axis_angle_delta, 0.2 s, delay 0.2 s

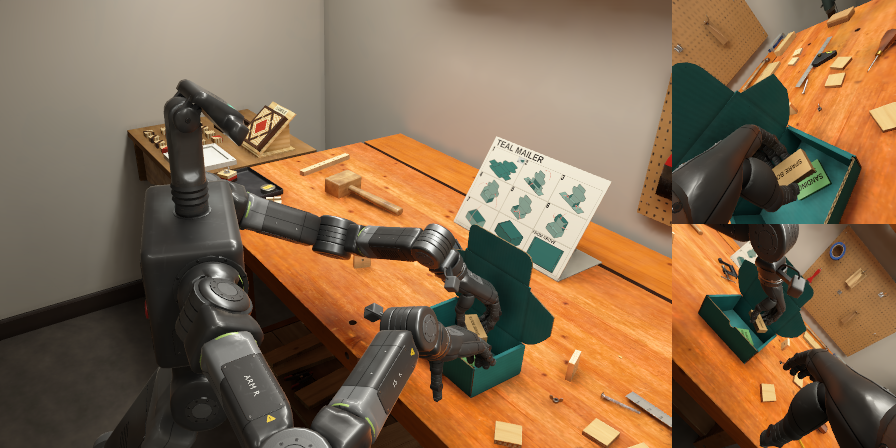R 423 -266 177, 20 1 -98, 85 50 18, 89, tips 15 -6 124, 21 99 125, 4 99 126, -13 99 122, -28 99 105. L 559 -66 114, 0 1 -100, -98 18 0, 30, tips 15 -22 125, 20 -67 125, 3 -67 125, -12 -66 122, -27 -89 109. Base. Camera 18 -1056 934, 20 86 -46, 97 -23 0

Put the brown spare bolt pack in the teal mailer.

right position: -4.0 -5.8 2.1; rotation: 0.35 0.15 -0.92 14.8; thumb: 0.0 0.0 0.0; index: 0.0 0.0 0.0; middle: 0.0 0.0 0.0; ring: 0.0 0.0 0.0; little: 0.0 0.0 0.0
left position: 0.7 0.2 -0.7; rotation: -0.97 -0.25 0.08 0.1; gripper: 1.5; thumb: 0.0 -1.4 -0.3; index: 0.1 0.7 -0.2; middle: 0.1 0.3 -0.1; ring: 0.0 0.3 -0.1; little: 0.0 -0.1 -0.1
base: 0.0 0.0 0.0
